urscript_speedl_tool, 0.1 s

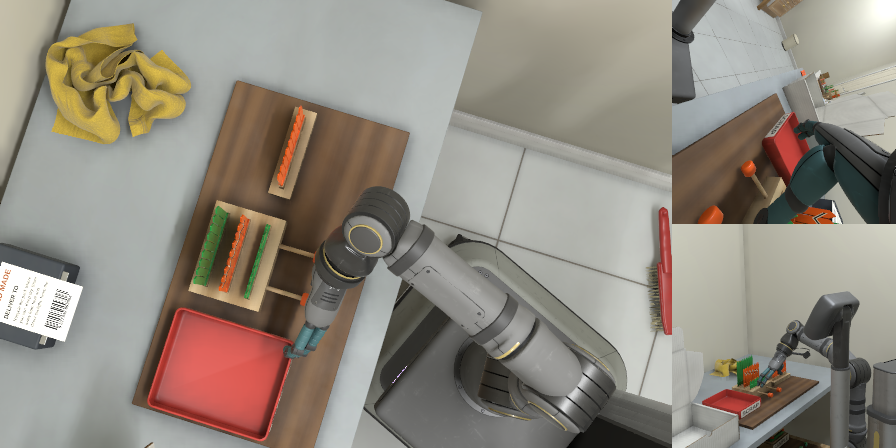R -40 1180 8, -35 93 10, -28 0 -96, 81, tips 12 -31 89, 18 110 90, 4 109 92. Camera 1268, 0 100 9, 100 0 0

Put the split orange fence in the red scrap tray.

speedl(in_tool([-0.037, -0.013, -0.028, 0.03, 0.05, 0.55]), a=5)
rq_move(0)
set_thumb([0.000, -0.023, -0.024])
set_index([-0.006, 0.021, -0.024])
set_middle([0.001, 0.018, -0.020])
